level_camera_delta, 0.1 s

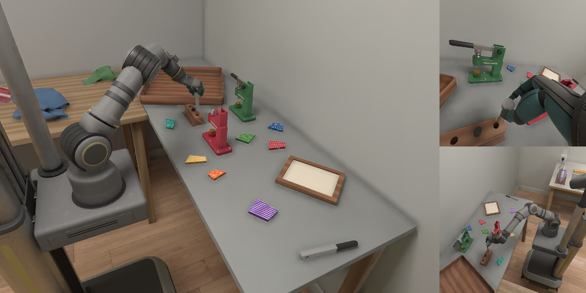R -84 526 1121, 14 90 40, 94 0 -33, 11, tips 13 22 104, 13 55 105, 5 37 55. Base. Camera 1473, 2 58 81, 100 -3 0

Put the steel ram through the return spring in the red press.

R519457466500504500489t501512497i502489497m500500498 B500500500
